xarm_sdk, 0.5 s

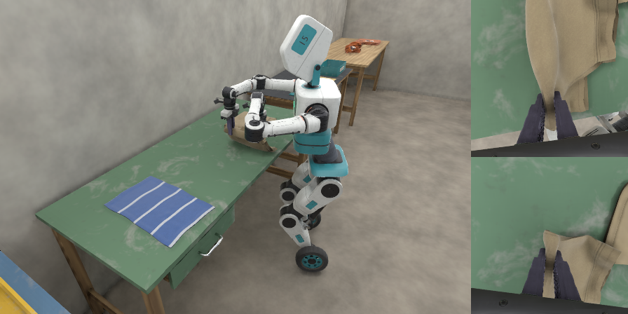R 505 -44 892, -1 -11 -99, -42 -90 11, 14. L 337 38 892, -4 -9 -99, -41 -90 10, 16. Base. Camera 254 1509 1681, 12 -84 -52, -99 -13 -2
right.set_servo_cartesian([504.9, -44.4, 892.3, 173.8, -2.0, -24.5])
right.set_gripper_position(91)
left.set_servo_cartesian([337.0, 38.1, 892.4, 174.2, -0.4, -24.6])
left.set_gripper_position(104)
base.move(0.0, 0.0, 0.0)

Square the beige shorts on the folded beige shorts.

right.set_servo_cartesian([503.0, -51.7, 911.5, 175.3, -1.9, -24.3])
right.set_gripper_position(48)
left.set_servo_cartesian([332.7, 27.1, 911.3, 174.9, -1.8, -25.0])
left.set_gripper_position(57)
base.move(-0.1, 0.0, 0.0)
